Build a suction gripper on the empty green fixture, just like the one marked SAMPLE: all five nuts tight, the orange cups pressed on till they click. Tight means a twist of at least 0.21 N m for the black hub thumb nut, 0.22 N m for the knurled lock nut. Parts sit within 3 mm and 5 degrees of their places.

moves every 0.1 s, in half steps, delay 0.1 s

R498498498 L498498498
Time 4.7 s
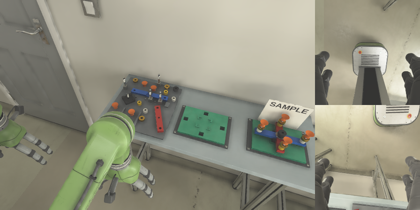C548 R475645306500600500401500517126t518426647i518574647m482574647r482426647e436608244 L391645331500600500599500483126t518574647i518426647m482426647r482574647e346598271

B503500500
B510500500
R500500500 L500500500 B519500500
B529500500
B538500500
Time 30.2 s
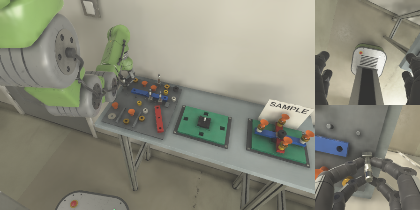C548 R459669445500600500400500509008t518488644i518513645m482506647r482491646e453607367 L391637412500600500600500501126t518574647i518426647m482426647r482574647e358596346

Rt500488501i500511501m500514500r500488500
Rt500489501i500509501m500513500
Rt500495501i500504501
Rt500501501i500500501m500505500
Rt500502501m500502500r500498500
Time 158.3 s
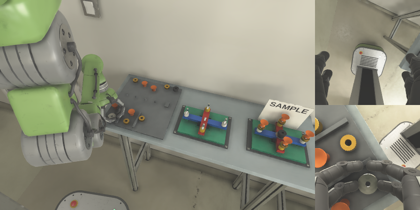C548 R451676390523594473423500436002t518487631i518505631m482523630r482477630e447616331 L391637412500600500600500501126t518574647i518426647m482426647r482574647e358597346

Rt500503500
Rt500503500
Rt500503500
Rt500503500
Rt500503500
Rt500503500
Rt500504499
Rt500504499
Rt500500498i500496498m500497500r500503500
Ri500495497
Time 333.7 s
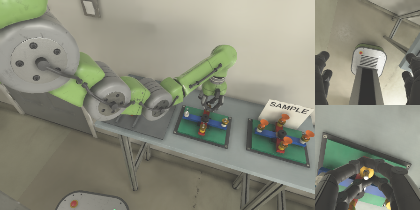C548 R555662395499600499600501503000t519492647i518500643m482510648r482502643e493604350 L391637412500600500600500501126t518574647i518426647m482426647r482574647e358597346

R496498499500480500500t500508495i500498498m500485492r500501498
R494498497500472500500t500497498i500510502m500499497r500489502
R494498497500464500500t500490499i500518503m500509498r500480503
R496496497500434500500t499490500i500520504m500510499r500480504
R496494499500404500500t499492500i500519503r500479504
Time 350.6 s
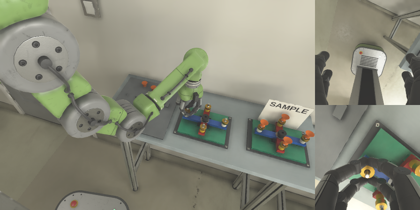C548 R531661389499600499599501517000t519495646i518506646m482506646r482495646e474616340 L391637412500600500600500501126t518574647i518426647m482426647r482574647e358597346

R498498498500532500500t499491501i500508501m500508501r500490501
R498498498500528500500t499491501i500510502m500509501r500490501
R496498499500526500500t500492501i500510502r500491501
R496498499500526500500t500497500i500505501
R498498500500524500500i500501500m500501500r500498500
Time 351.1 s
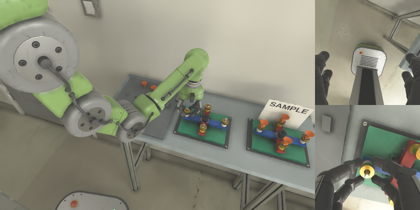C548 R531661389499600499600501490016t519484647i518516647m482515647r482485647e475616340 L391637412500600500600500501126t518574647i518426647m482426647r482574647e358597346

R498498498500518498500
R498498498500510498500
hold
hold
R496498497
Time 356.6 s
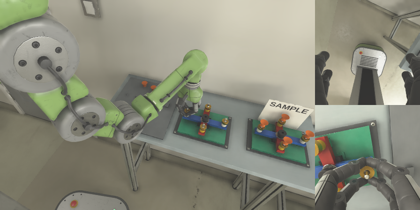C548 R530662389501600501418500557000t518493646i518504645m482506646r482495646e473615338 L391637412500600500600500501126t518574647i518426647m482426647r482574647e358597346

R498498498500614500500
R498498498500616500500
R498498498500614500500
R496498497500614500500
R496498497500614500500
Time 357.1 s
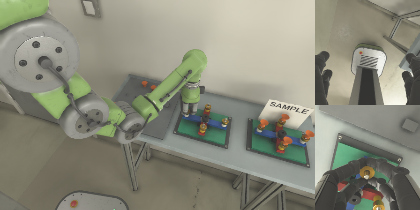C548 R531662389501600500516500599000t518493646i518504645m482506646r482495646e473617339 L391637412500600500600500501126t518574647i518426647m482426647r482574647e358597346

R498498498500614500500
R498498498500614500500
R498498498500614500500
R496498497500614500500m500485493
R496498497500614500500t500505498i500493496m500491496r500507496
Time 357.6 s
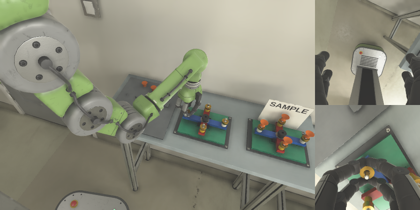C548 R531662388500600499588500548000t518493646i518504645m482506646r482495646e474617340 L391637412500600500600500501126t518574647i518426647m482426647r482574647e358597346

R496498497500604498500t500497499i500504499m500502499r500497499
R496498497500566498500t500492501i500510501m500509501r500491501
Rt500492501i500511501m500509501r500491501
Rt500494501i500511502m500508501r500491501
Ri500505501r500496500
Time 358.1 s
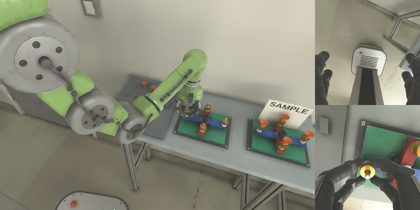C548 R530662388500600499599500490012t519486646i518514646m482513646r482487646e474617339 L391637412500600500600500501126t518574647i518426647m482426647r482574647e358597346

R498498500500490500500i500501500r500499500
R498498500500450500500i500499500
R498498500500410500500
R498498498500390500500
R498498498500386500500
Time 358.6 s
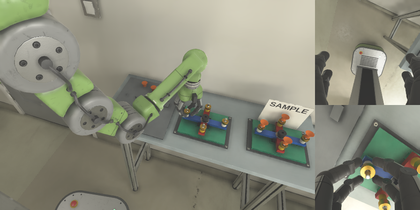C548 R530662388501600499591500541016t519484646i518516646m482516647r482485646e474617339 L391637412500600500600500501126t518574647i518426647m482426647r482574647e358597346

R498498498500386500500
R498498498500386500500
R498498500500386500500
R498498500500386500500
R498498500500386500500
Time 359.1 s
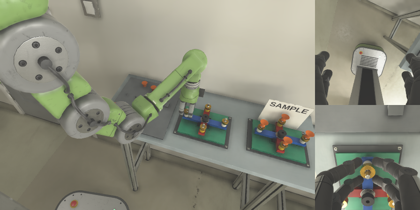C548 R530662389501600500512500599016t519484646i518516646m482516647r482485646e473616339 L391637412500600500600500501126t518574647i518426647m482426647r482574647e358597346

R498496498500386500500
R498498498500386500500
R498498498500386500500
R498498498500386500500
R498498498500386500500
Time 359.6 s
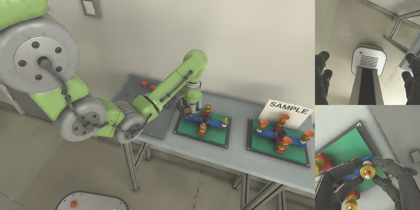C548 R531662389501600501429500570016t519484646i518516646m482516647r482485646e473615339 L391637412500600500600500501126t518574647i518426647m482426647r482574647e358597346

R498498500500386500500
R498498500500386500500
R496498499500386500500
R496498497500386500500e498498500
R498496498502386498500
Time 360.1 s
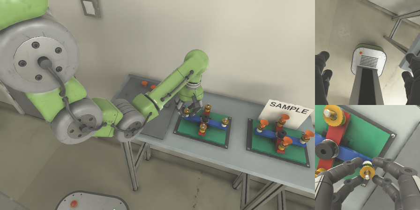C548 R530662389499600501406500467016t519484646i518516646m482516647r482485646e473613339 L391637412500600500600500501126t518574647i518426647m482426647r482574647e358597346

R498498498500386500500
R498498500500388500500
R498498500500386500500
R498498498500386500500
R498498498500386500500
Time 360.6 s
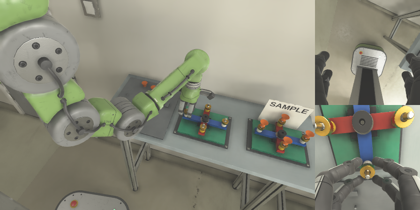C548 R531662389499600500469499405016t519484646i518516646m482516647r482485646e474612339 L391637412500600500600500501126t518574647i518426647m482426647r482574647e358597346

R498498500502386500500
R498498500502386500500t500503500i500497500m500497500r500503500
R498498498500386500500t500504500i500495500m500495500r500504500
R498496498500386498500t500504500r500504500e498496500
R496498497502386500500t500504500i500495500m500495500r500504500
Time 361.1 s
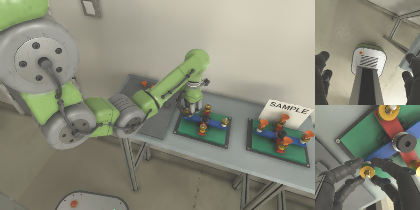C548 R531662389499600499564500424010t519487646i518513647m482513647r482487646e473609339 L391637412500600500600500501126t518574647i518426647m482426647r482574647e358597346

R496498497500408500500t500504500i500495500m500495500r500504500
R498498500500486500500t500504500i500495500m500495500r500504500
R498498500500564500500t500499500i500500499m500495500r500504500
R498498498500606500500m500495500r500504500
R498498498500614500500t500502499i500496499m500496498r500502499
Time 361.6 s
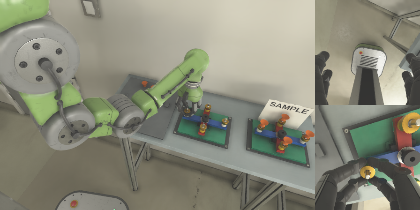C548 R531662389499600499577500436002t519490646i518508646m482508647r482492646e473609339 L391637412500600500600500501126t518574647i518426647m482426647r482574647e358597346

R498498498500616500500t500508497i500489496m500490495r500508496
R498498498500614500500t500512496i500484494m500485492r500513493
R498498500500614498500t500511495i500485492m500484491r500514492
R498498500500614498500i500485493r500514493
R498498500500614500500
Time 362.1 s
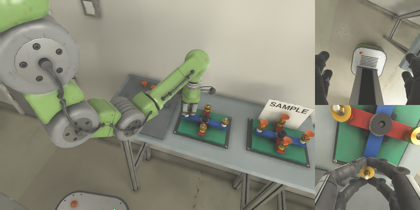C548 R531662388499600500485500401000t519493646i518505645m482506646r482494645e473612339 L391637412500600500600500501126t518574647i518426647m482426647r482574647e358597346

R498498500500614500500
R498498500500614500500
R498498500500614500500
R498498498500614500500
R498498498500614500500
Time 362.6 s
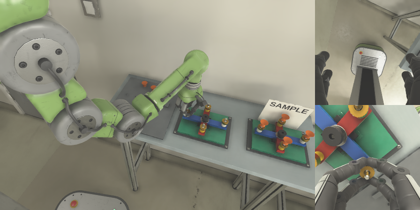C548 R530662389500600501408500460000t519494645i518505645m482506646r482494645e473614339 L391637412500600500600500501126t518574647i518426647m482426647r482574647e358597346

R498498500500614500500
R498498498500614500500
R498498498500614500500
R500498498500616500500
R498498498500616500500
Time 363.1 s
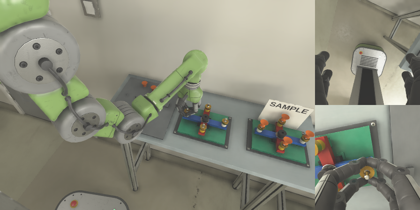C548 R530662389501600501418500557000t519494646i518505645m482505646r482494645e473616339 L391637412500600500600500501126t518574647i518426647m482426647r482574647e358597346

R498498498500614500500
R498498498500614500500
R498498498500614500500
R498498498500614500500
R498498498500614500500
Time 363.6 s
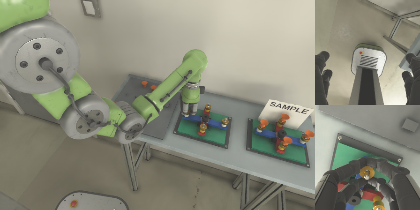C548 R531662389501600500516500599000t519494646i518505645m482505646r482494645e474617339 L391637412500600500600500501126t518574647i518426647m482426647r482574647e358597346

R498498498500614500500
R498498498500614498500
R496498497500614498500
R496498497500614500500i500486493m500485493
R496498497500614500500t500504497i500492496m500492495r500507496
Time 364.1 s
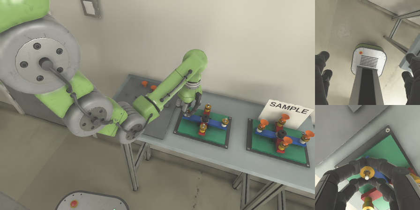C548 R531662389500600499592500539000t519494645i518505645m482506646r482494645e474617340 L391637412500600500600500501126t518574647i518426647m482426647r482574647e358597346

R498498498500604500500t500496500i500503500m500503499r500497500
R496498497500564500500t499492501i500510501m500509500r500491501
R496498499500524500500t499492501i500511501m500509501r500490501
Ri500511502r500490502
Ri500506501r500495501
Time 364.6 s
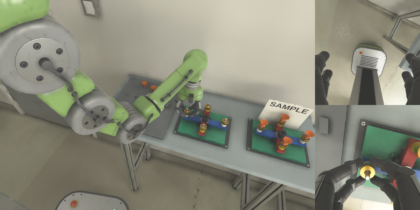C548 R530662389500600499600500490012t518485646i518513646m482513646r482487646e474618340 L391637412500600500600500501126t518574647i518426647m482426647r482574647e358597346

Ri500501500r500499500
Rr500501500
R498498498500474500500
R498498498500430500500
R498498498500400500500
R498496498502390500500
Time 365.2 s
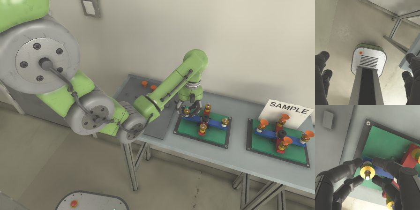C548 R531662389500600499598500522016t518484646i518516646m482515646r482485647e474617340 L391637412500600500600500501126t518574647i518426647m482426647r482574647e358597346

R496498497502388500500
R498498498500388500500
R498498500500388500500
R498498500500390500500
R498498498500390500500
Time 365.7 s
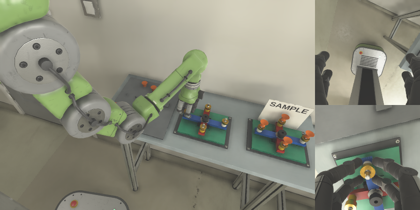C548 R531662389500600499544500590016t518484646i518516646m482515646r482485647e474617339 L391637412500600500600500501126t518574647i518426647m482426647r482574647e358597346

R498498498500388500500
R498498498500388500500
R498498498500388498500
R498498498500390500500
R498496500500390500500
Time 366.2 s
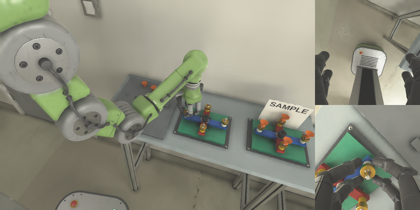C548 R531662388501600500449500586016t518484646i518516646m482515646r482485647e473616339 L391637412500600500600500501126t518574647i518426647m482426647r482574647e358597346

R498498500500388500500
R496498499500388500500
R498498498500388500500
R498498498500390500500
R498498498502390500500
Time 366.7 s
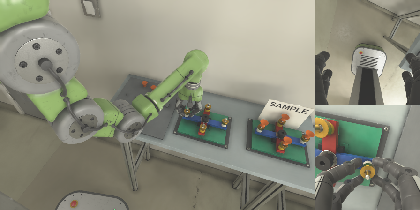C548 R531662389500600501400500504016t518484646i518516646m482515646r482485647e473614339 L391637412500600500600500501126t518574647i518426647m482426647r482574647e358597346

R498496500502388500500
R498498498500388500500
R498498498500388498500e502498502 Le500498502
R498498500500390498500
R496498499500390500500
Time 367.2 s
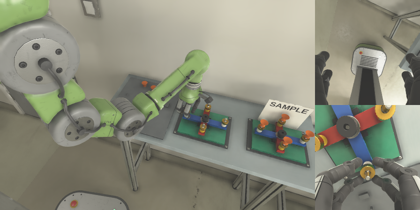C548 R531662389499600500442500419016t518484646i518516646m482515646r482485647e474612339 L391637412500600500600500501126t518574647i518426647m482426647r482574647e358597346

R496498497500388500500
R498498498500388500500
R498496498500388500500t500504500i500495500m500496500r500505500
R498498500500390500500
R498498500502390500500t500504500m500495500r500505500
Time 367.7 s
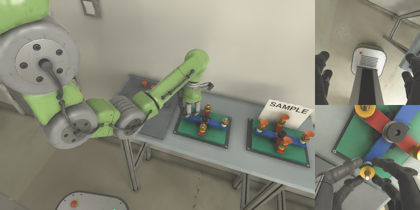C548 R531662389499600499537500407014t518485646i518515646m482515646r482485647e474610339 L391637412500600500600500501126t518574647i518426647m482426647r482574647e358597346

R498498498500390500500t500504500i500495500m500495500r500505500
R498498498500444500500t500504500i500495500m500495500r500505500
R498498498500528500500t500504500i500495500m500495500r500505500
R498498498500590500500t500504500i500495500m500495500r500500499
R498498498500610500500t500505500i500499500
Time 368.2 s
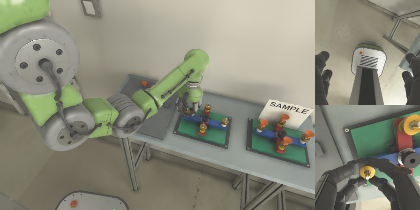C548 R531662389499600499580500440001t518491646i518508647m482508647r482492647e473609339 L391637412500600500600500501126t518574647i518426647m482426647r482574647e358597346

R498498498500612500500t500503498i500496498m500495497r500506497
R498498498500612498500t500507496i500490495m500489494r500514495
R498498500500612498500t500510494i500484492m500483491r500519492
R498498500500612500500t500511494i500485492
R498498498500610500500t500511495
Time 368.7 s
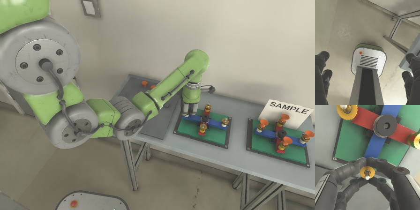C548 R531662389499600500484500401000t518493646i518504646m482504645r482497645e474612339 L391637412500600500600500501126t518574647i518426647m482426647r482574647e358597346

R498496498500610500500
R498496498500612500500
R498496498500612500500i500488494r500513493
R500496498500612498500
R498496498500612500500m500485492
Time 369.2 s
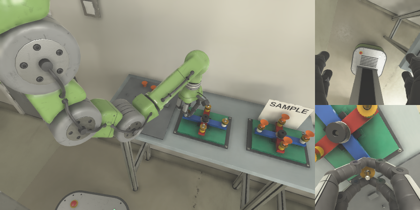C548 R531662389499600501413500450000t519495645i518502644m482505646r482498645e473614338 L391637412500600500600500501126t518574647i518426647m482426647r482574647e358597346

R498496498500612500500
R498498500500612500500
R498498500500612500500
R498496498500612500500
R498496498500610500500
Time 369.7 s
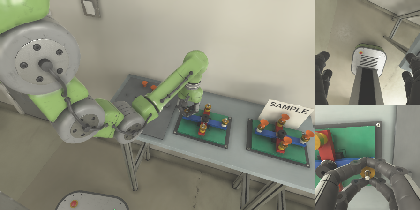C548 R531662389500600501411500546000t519495645i518502645m482505646r482498645e473616338 L391637412500600500600500501126t518574647i518426647m482426647r482574647e358597346

R498498500500610500500
R498498500500612500500
R498496498500612500500
R498496498500612500500
R498498498500612500500
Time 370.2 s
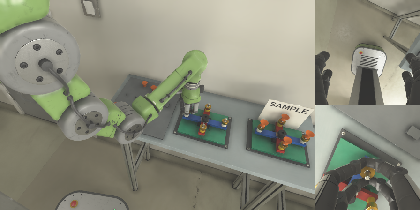C548 R531662389501600500490500599000t519495645i518502645m482505646r482498645e473617339 L391637412500600500600500501126t518574647i518426647m482426647r482574647e358597346

R498498498500612500500t500507497i500490495m500486494r500511495
R498498498500612500500t500509496i500489494m500484493r500512494
R498498498500612500500t499507497i500493497m500488495r500508497
R498498498500612500500
R498498498500612500500t499510495i500492496m500484492r500510495
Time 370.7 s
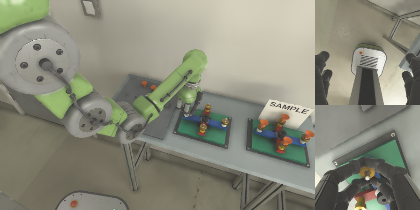C548 R531662389500600499578500563000t519492647i518501644m482508647r482499645e474617340 L391637412500600500600500501126t518574647i518426647m482426647r482574647e358597346

R498498498500612500500t500512494i500491495m500481491r500510494
R498496498500584498500t500513494i500490495m500479490r500513493
R498496498500542498500i500491495
Rr500510495
hold
